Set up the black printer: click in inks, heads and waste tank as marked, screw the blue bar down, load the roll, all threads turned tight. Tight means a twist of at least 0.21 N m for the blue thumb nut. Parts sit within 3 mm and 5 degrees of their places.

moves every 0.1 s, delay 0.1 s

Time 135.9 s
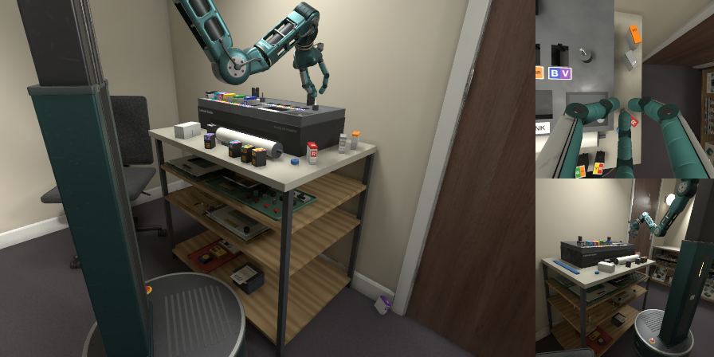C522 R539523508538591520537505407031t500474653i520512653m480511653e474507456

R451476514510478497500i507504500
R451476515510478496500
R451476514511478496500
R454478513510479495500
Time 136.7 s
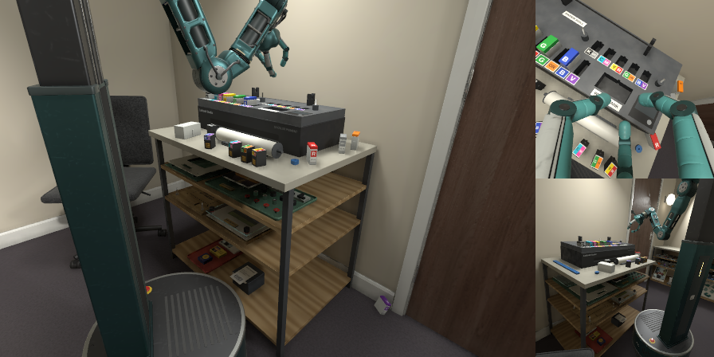C522 R503505520528575560581515443046t500469652i527515653m473516653e462512453

hold
R500500500
hold
hold
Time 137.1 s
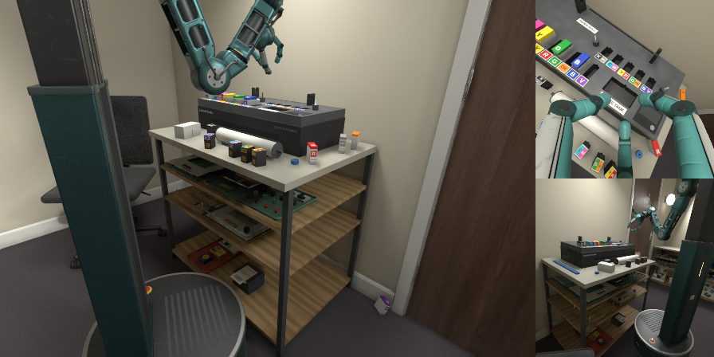C522 R502504521527574561583515446046t500469652i527515653m473516653e462512453

hold
B497500497
B489500488
B478501475
B465501461
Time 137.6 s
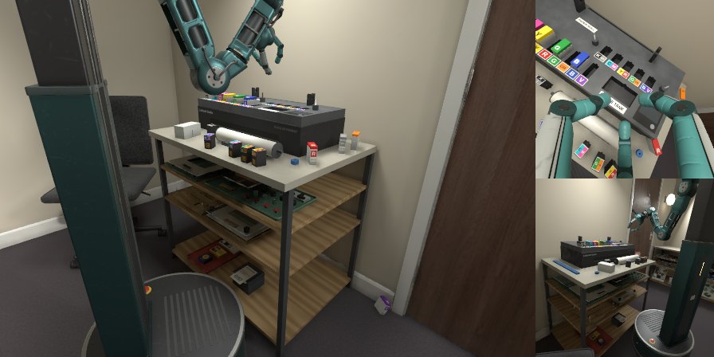C522 R502505519528574561581515444046t500469652i527515653m473516653e459512450

B454502450
R496497497 B445503441
B439504432
B434504428
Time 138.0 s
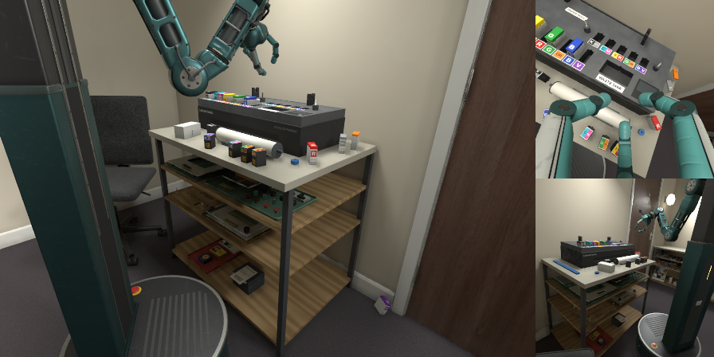C522 R495504498537574556572515432046t500469652i527515653m473516653e441512437

R500501501 B432505425
B432505425
B434504428
B439504434
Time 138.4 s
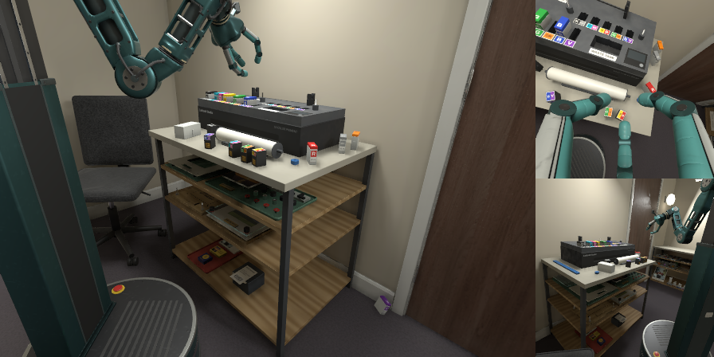C522 R481504472548574546555515418046t500469652i527515653m473516653e414512424

B446503440
B455503449
R503501501 B465502463
R503501501 B477501475
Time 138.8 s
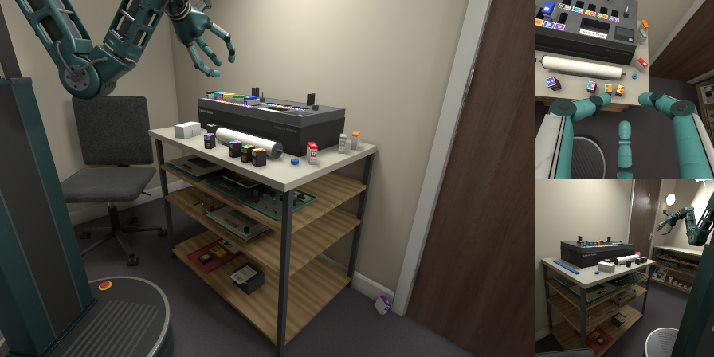C522 R464504454556574537540515409046t500469652i527515653m473516653e394512419

R503501501 B489501490
R503501501 B502501493
B514500486
B526500471
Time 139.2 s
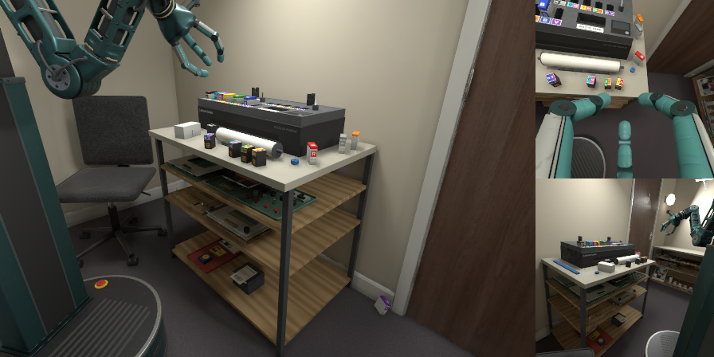C522 R463504453557574536538515409046t500469652i527515653m473516653e394512418

B536499458
R503501497 B546498448
B555497439
B561496434
